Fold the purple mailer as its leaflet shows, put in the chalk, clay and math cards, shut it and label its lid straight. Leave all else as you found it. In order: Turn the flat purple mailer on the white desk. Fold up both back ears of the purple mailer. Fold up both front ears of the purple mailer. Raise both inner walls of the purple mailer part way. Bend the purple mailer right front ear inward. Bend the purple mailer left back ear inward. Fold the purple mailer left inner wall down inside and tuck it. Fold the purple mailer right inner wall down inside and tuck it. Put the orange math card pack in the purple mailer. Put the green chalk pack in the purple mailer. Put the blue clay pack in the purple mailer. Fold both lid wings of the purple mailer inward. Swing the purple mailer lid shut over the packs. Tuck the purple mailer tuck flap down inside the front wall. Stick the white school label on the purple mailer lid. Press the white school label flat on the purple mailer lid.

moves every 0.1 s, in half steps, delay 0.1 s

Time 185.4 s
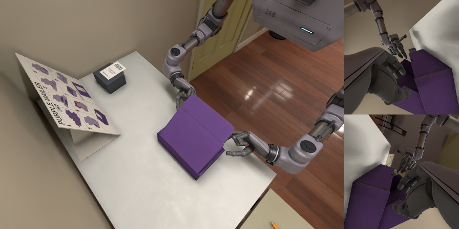C558 R517663355477527406594483472032t515524624i523571625m505571625r489541564l473538558e554633466 L558663312406527481524518405032t515476624i523429625m505429625r489460565l473462559e670635347

Rt500501500 Li500499500
R494494515t500504500i500496500m500496500 L512496492t501496500i500503500m500504500
R484484535t500501500i500498500m500498500 L533486478500502500500i500504500m500505500
R483474542503500490500t500498500i500501500m500501500 L535482467504502494500m500505500
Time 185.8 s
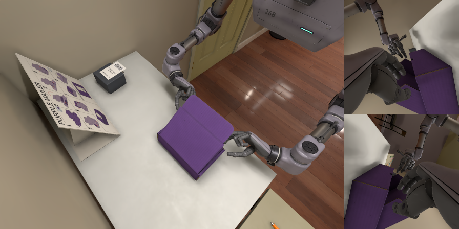C558 R516662357477527406594483472028t515526624i522569625m505569625r489540566l473538559e553632468 L560662311406527481524517405030t515475624i523430625m505431625r489459566l473462559e671635346

R490468533504498482500i500502500m500502500 L522482459511500488500t500497500i500504500m500505500
R494464521506494473500 L499484454517498482500t500497500i500504500m500505500
R501464510506492468500 L478490455522498478500i500504500m500505500
R506466504507492466500 L469494458523498475500t500497500i500504500m500505500
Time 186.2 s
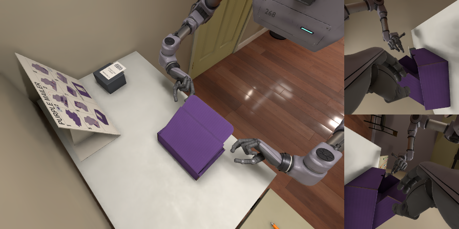C558 R515655364484534407591469474032t515523624i523570625m505570625r489540566l473538559e542624479 L563659302409539484526524407020t515471624i522435625m505437625r489459566l473462559e677630333

R505466502507492466500 L467494458523496473500t500497500i500504500m500505500
R507466502507492466500 L466496457524496473500t500497500i500504500m500505500
R505468502507492466500 L465498459525498475500t500497500i500504500m500505500
R507466502507490464500 L463498460524498473500t500497500i500504500m500505500
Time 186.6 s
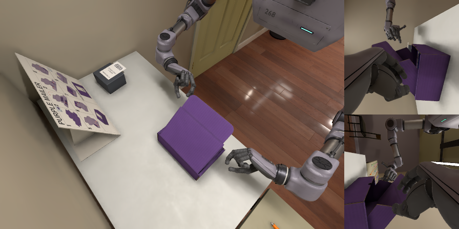C558 R517648364500541409582448476032t515523624i523570625m505570625r489540566l473538559e536621480 L556659293419558492534535413011t515468624i522440625m505443625r489459566l473462559e665634327

R504466501505490465500 L459500461523500473500t500496500i500504500m500505500
R505468502507492466500 L458506464523500475500i500505500m500504500
R507470502507494466500 L457508468525500475500t500496500i500505500
R508472499507494466500 L455512473524502473500t500496500i500505500
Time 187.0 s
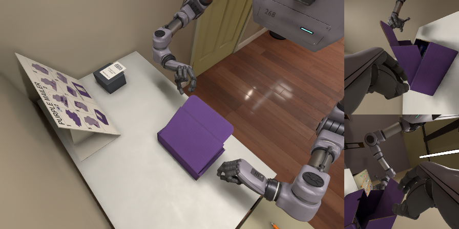C558 R519641365517544412567429477032t515523624i523570625m505570625r489540566l473538559e531619480 L548660285432573504541543420002t515464624i521445625m505449626r489459566l473462559e647636319

R508474497507494464500 L450514472524504473500i500504500
R508478493507498464500 L447516474523504475500t500496500
R511482490507500466500 L449518475523504475500t500496500
R514486487507502466500 L451520479523504475500t500498499i500502499m500502499
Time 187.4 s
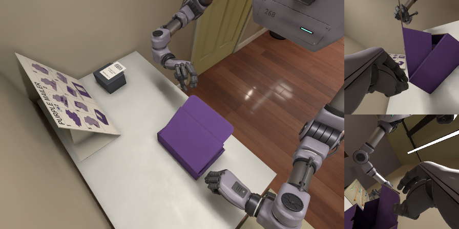C558 R521635364531542415546415474032t515523624i523570625m505570625r489540566l473538559e530619479 L537664280448583521548549427000t515460624i521448626m505449626r489459566l473462559e626632312

R513490483507506466500 L449518481523502475500t501491497i499506498m500505498r500500498l500500499
R513494483509506465500 L446518495520502478500r500500497l500500497
R513494483509506465500 L444518515516502484500t500496499i500503499m500501499
R513494483509506465500 L441518537509502489500r500500497
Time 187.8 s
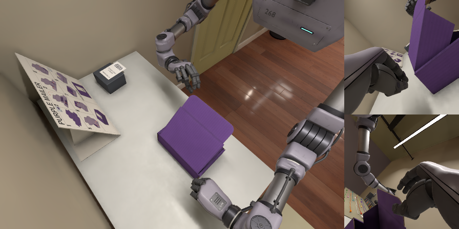C558 R524633360539538416521408468032t515523624i523570625m505570625r489540566l473538559e535623477 L526668279463585536555552434000t515459624i521449626m505452625r489459564l473462558e606621304

R515494482509508465500 L439518557r500500497l500500498
R515494482509508465500 L435516571l500499498
R513496483509506465500 L437516576r500499499
R511496483509506470500 L441514569
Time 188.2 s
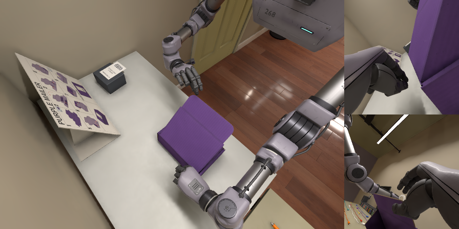C558 R528632357544533416494408461032t515523624i523570625m505570625r489540566l473538559e543627475 L513671292466586539556551435000t515459624i521449626m505451625r489459561l473462555e594617308

R510494486506506475500 L452510557
R508496491503504484500 L470506536
L486502515
hold
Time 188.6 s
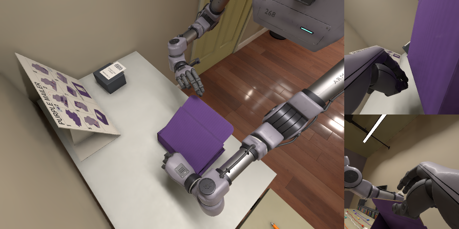C558 R530631354546529416478412458032t515523624i523570625m505570625r489540566l473538559e550629472 L504673303466586538556551435000t515459624i521449626m505451625r488459561l473461555e588617316

hold
L502500499502500499500
hold
L500500500
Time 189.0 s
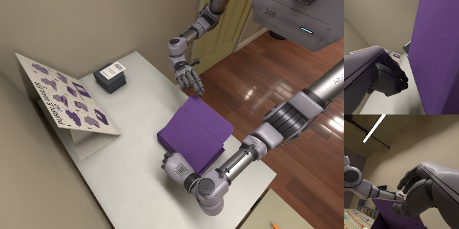C558 R529631354546529416479412458032t515523624i523570625m505570625r489540566l473538559e550629472 L504673302466586539556551435000t515459624i521449626m505451625r488459561l473461555e587617315

R502502499
hold
hold
hold
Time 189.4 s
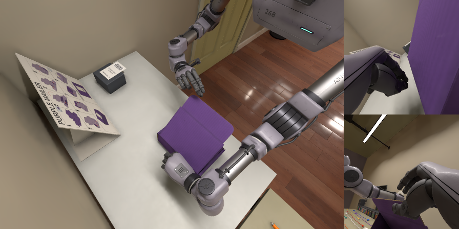C558 R530631354546529416479412458032t515523624i523570625m505570625r489540566l473538559e551630472 L504673302466586539556552435000t515459624i521449626m505451625r488459561l473461555e587617315

R495510485502500499500t500502500i500498500m500498500 L506500506
R490520470503500497500t500503500i500499500m500499500 L513500513
R489522461t501509499i500496499m500496499r500500498l500500499 L515502514
R488520466501500497500t500502500i500498500m500497500r500499500l500500501 L513502513
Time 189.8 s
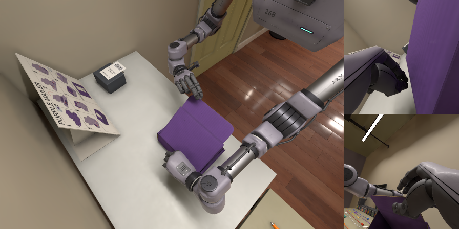C558 R528634350546529416478413457029t515525624i522569625m505569625r489540566l473538559e553632467 L506673304466586539557551435000t515459624i521449626m505451625r488459561l473461555e589619318

R492514482502502499500t500504500i500496500m500495500r500500501 L508500510
R499508496501502502500t500502501m500496501r500500501l500500501
R503504503499500503500i500496500m500495500 L501500502
R503504501t500504500i500496500m500495500
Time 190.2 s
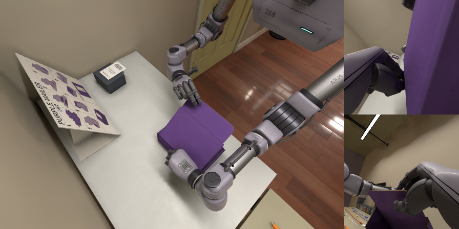C558 R527636346546530416477413457020t515530624i522565625m505564626r489540566l473538560e555635461 L507673306466586539556551435000t515459624i521449625m505451625r488459561l473461555e591622320

R503504501499500503500t500505500i500496500m500494500
R503504503t500505500i500496500m500495500
R503504503498500501500t500505500i500495500m500495500
R503504501498500501500t500505500i500495500m500494500
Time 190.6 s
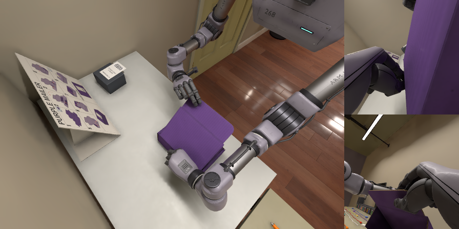C558 R527637347545529416479412458009t515535625i522561625m505558626r489540566l473538560e555635461 L507673306466586539556552435000t515459624i521449625m505451625r488459561l473461555e591622320

R503504501499500503500t500505500i500495500m500495500
R503504501t500505500i500500499m500495500
R503502501498500501500i500499500m500499500
R501502502496500501500t501511496i499494498m500494497r500500499l500500499
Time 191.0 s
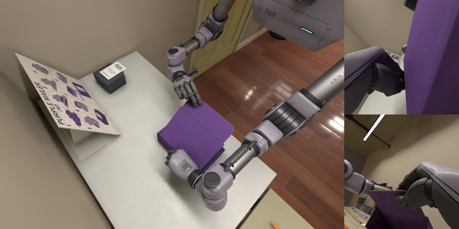C558 R528638347545529416480411459001t515539625i521558625m505553626r489540566l473538560e555635461 L507673306466586539556552435000t515459624i521449626m505451625r488459561l473461555e591622320

R503506501491500511500t502521490i499487496m500489493r500500497l500500497
R503512501482500523500t503527485i499484493m500485490
R503514501477500527500t503526486m500486491r500500497
R500516500477500527500t503526487i499483493m500486492r500500497l500500498
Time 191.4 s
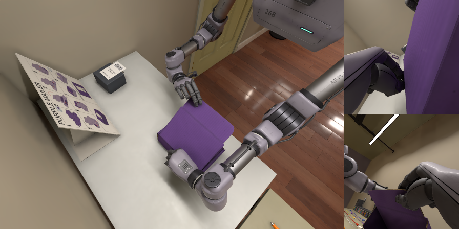C558 R529639347542526413490406468000t516542623i521557625m505552625r489540563l473538557e555636460 L507673306466586539556552435000t515459624i521449626m505451625r488459561l473461555e591622320

R497518499480500528500t502525488l500500498
R495518498480500528500r500500497l500500498
R494516494481500530500i498481492m500487493r500501497l500500498
R490516489481500530500
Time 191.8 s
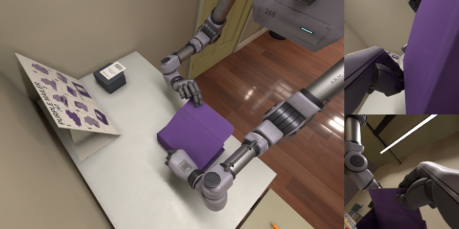C558 R529642348538519409510402484000t518544623i521559626m505551624r489540560l473538555e552637456 L507673306466586539557551436000t515459624i521449625m505451625r488459561l473461555e591622320

R485516482481502530500t499523489r500501497l500501498
R482514477480502528500t500524488i498481493r500501498l500501498
R479516475480502528500
R476518472480502528500
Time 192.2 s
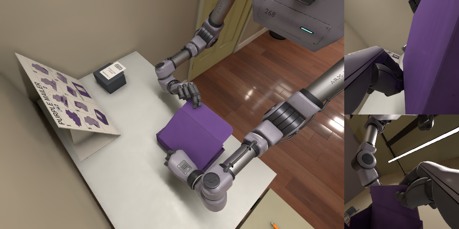C558 R526643346535511407530405500000t522549621i522563627m505551625r488542557l473539553e548638449 L506673305466586539557551436000t515459624i521450625m505451625r488459561l473461555e591621320

R478520472480502528500t496517490r500501499l500501499 Lt500497499
R478522472480502528500
R478524472479504526500t495512493l500501499 Li500501500
R481524475482502523500
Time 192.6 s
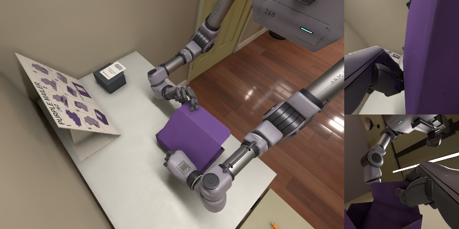C558 R522645342533500406549414517000t524553619i522566628m505557626r488543556l472539552e542639440 L506673305466586538557551436000t514460624i521450625m505451624r488459561l473461555e591621319

R490516482493500515500
R496510489500500506500t496520489i498480492m500480490 Li500502499
hold
hold
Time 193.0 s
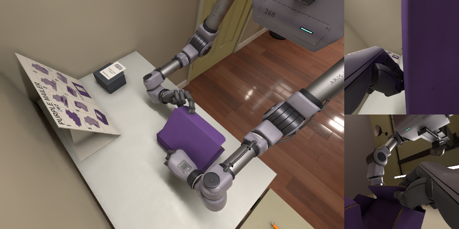C558 R520647340533495406557421524000t523548622i522561627m505558627r488543556l472540551e538639434 L507673306466586539557551436000t514460624i521450625m505451624r488459561l473461555e591622320

R494512489513504502500i499482493
R492516488520508502500t499516492i499487496m500485494
R504510499516502492500t499506498i500495499m500494498
R517500511514494480500t500501500i500501500m500498500
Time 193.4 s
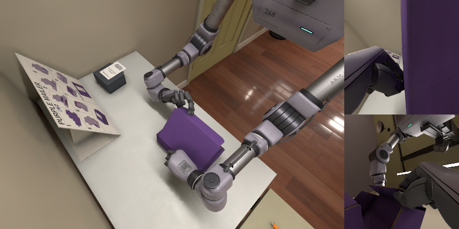C558 R519648340530502405558420517000t523546623i522561627m505560627r488543556l472540551e539639435 L507673305466586539557551436000t514460624i521450625m505451624r488459561l473461555e591622320

R525492519516494473500t500501499m500499499
R527490523520496472500t500501499i500501500
R527490524524498473500t500500499i500501500m500500499
R527492529525498475500
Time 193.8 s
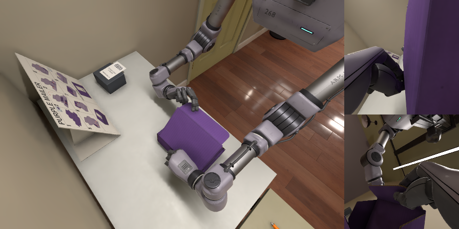C558 R524646344534507406541409508001t523546622i522563627m505560627r488543556l472540551e544639442 L507673306466586539557552436000t514460624i521449625m505451624r488459561l473461555e591622320

R529496543520500478500t501496500i500504499m500504500
R530498551516500484500t498496501i500500499m500501500r500499502l500499502
R527494542516500486500t497492501i500502499m500503499r500499504l500499503
R521490525520502489500t495488502i500503499m500504499r500498506l500499504
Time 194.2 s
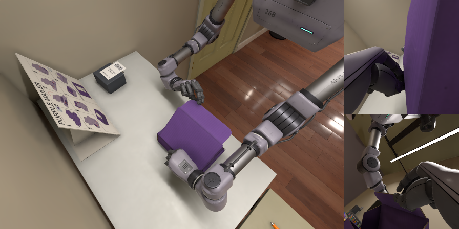C558 R531645353536516408527404494006t522542623i522565626m505562627r488542557l472539552e550637456 L507673306466586539556552436000t514460624i521449625m505451624r488459561l473461555e591622320

R513482502526504489500t495485501i501506499m500507499r500498506l500499505
R510476486534504488500t496484501i501508499m500509499r500499505l500499504 Lt501497499
R507472477537504490500t497485501i501509500m500510500r500499504l500499504
R504472475535504490500t498487500i501510500m500511500r500500503
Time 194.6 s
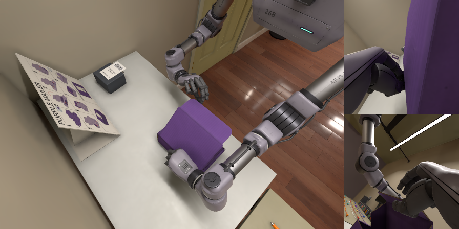C558 R534642353536533413519406472030t517526624i523572625m505570625r489540564l473538557e554634465 L507673306466586539556552436000t515460624i521449625m505451624r488459561l473461555e591622320

R505472477535504490500t499487500i501511500m500511500
R505472477535506490500t499488500i501511500m500511500
R506470475537506490500t500488500i501511500m500511500
R506472473537506490500t500488500i501511500m500511500
